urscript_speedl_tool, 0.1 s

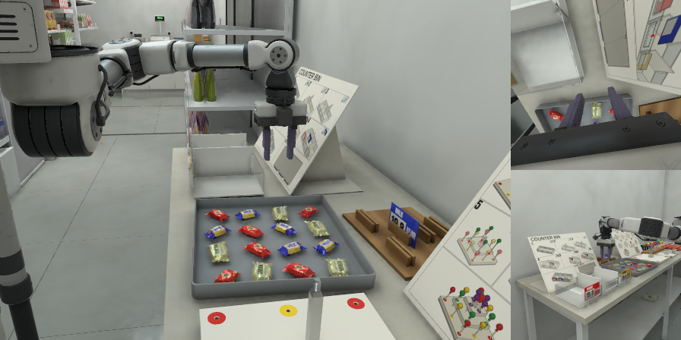R 59 286 887, 0 100 0, 98 0 21, 44. Base. Camera 1247, 1 35 94, 100 -2 0

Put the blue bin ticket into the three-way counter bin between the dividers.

speedl(in_tool([-0.204, 0.121, -0.001, 0.00, 0.00, 0.00]), a=5)
rq_move(153)
set_base([0.000, 0.000, 0.00])
